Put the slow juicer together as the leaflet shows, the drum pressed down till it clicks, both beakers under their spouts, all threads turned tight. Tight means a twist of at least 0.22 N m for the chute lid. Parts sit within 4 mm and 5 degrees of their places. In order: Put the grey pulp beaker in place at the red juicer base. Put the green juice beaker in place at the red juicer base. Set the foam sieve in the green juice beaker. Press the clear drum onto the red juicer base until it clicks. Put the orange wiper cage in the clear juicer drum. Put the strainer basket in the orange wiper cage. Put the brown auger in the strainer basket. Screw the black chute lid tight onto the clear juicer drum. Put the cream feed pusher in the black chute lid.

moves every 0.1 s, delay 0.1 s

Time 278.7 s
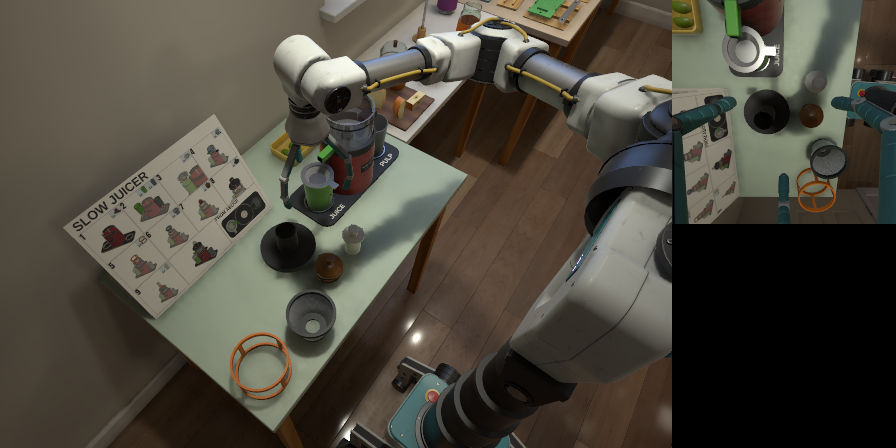C555 R484683396500600500539500408136t500425700i564537700m435537700e567623426

R478524431
R478525431
R478524431
R478525432
R479525432
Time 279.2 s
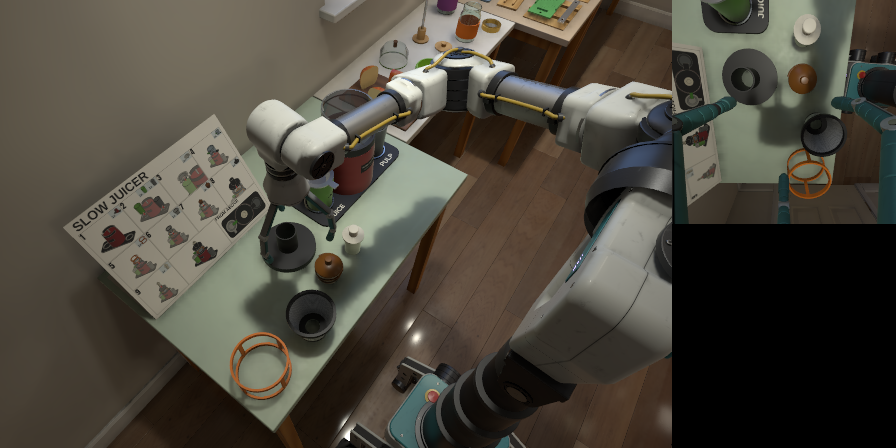C555 R474694366500600500540500408136t500425700i564537700m435537700e551631414

R479526433
R479527432
R478528433
R478529433
R479531436
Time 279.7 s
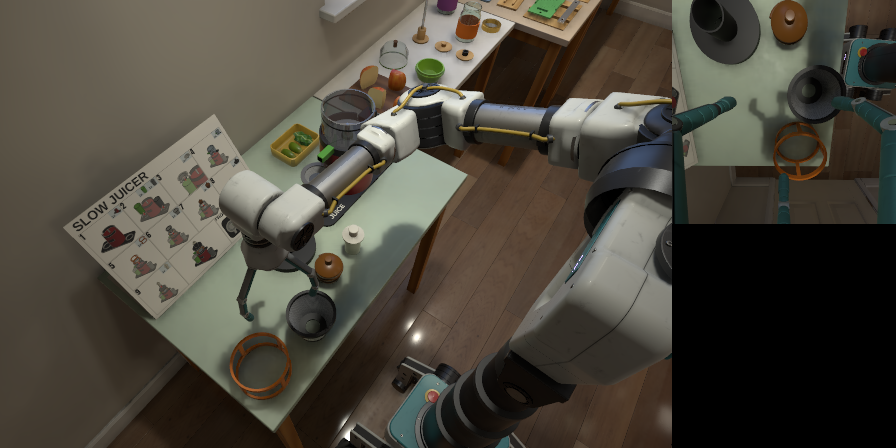C555 R466704343500600500540500408136t500425700i564537700m435537700e537637396

R480532438
R484532447
R488530459
R492523473
R496514485
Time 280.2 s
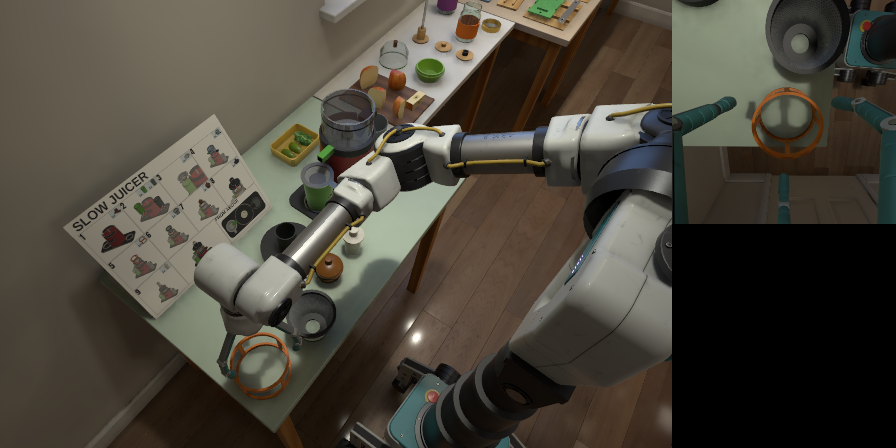C555 R459717321501600500540500408136t500425700i564537700m435537700e530643378

hold
hold
hold
hold
hold
hold
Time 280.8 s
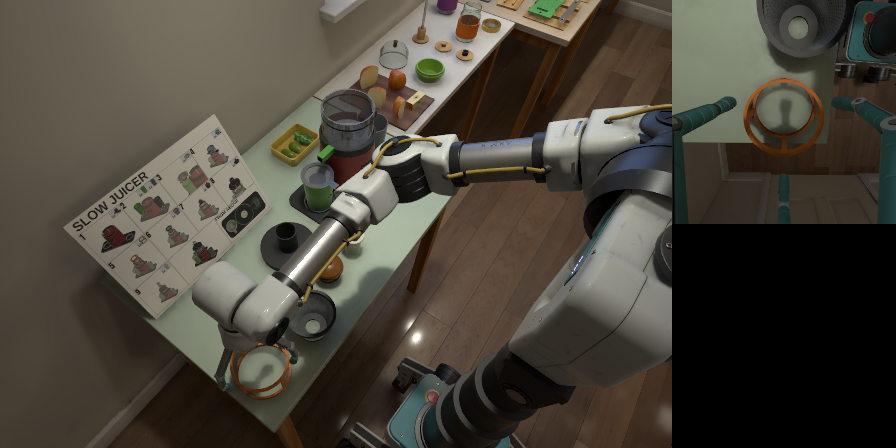C555 R458719319500600500540500408136t500425700i564537700m435537700e529643377

R501500500
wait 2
R501507501
R501513501
R501520502
R501521501
R501518500
